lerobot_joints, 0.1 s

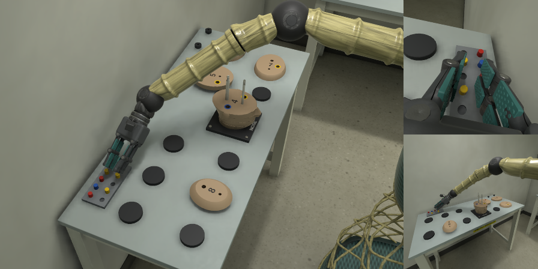R joints 102 -1 34 53 38 -36 79, 1002 205 871, 21 82 -53, 97 -25 0, 26. Torso joints 600. Base. Camera 483 945 1932, 21 -65 -73, -95 -31 0
{"j1.pos": 101.9, "j2.pos": -1.0, "j3.pos": 33.9, "j4.pos": 53.2, "j5.pos": 37.8, "j6.pos": -36.1, "j7.pos": 78.7, "grip.pos": 23, "t1.pos": 599.6, "forward.pos": 0.0, "left.pos": 0.0, "turn_left.pos": 0.0}

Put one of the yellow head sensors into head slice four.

{"j1.pos": 101.3, "j2.pos": -1.2, "j3.pos": 33.9, "j4.pos": 52.7, "j5.pos": 37.8, "j6.pos": -36.1, "j7.pos": 78.5, "grip.pos": 18, "t1.pos": 599.5, "forward.pos": 0.0, "left.pos": 0.0, "turn_left.pos": 0.0}
